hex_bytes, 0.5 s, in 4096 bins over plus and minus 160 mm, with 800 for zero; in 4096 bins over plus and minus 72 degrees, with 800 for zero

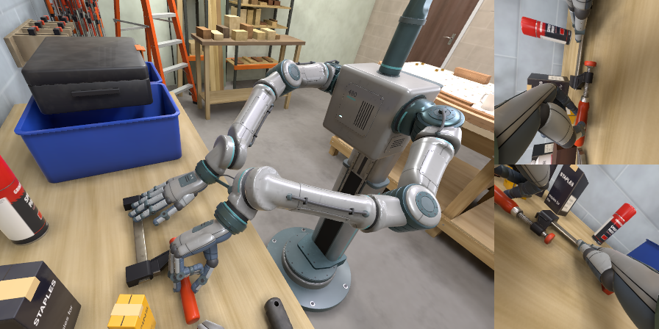R -139 491 385, -20 98 -9, -89 -22 -40, 26, tips 55 104 75, 27 141 91, 5 149 98, -18 142 92, -40 120 81. L -68 448 199, -4 79 -62, 100 8 3, 0, tips 15 -36 120, 15 -68 122, 7 -35 83, -9 -31 75, -17 -32 66. Camera 470, 6 61 79, 100 -9 0

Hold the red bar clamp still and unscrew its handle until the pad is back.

800800800800800800BEE8008008008008008007F98217E580080080080080080081E8107F292677C738FFF8366F874A8349247648018137B98048147C98098007BA
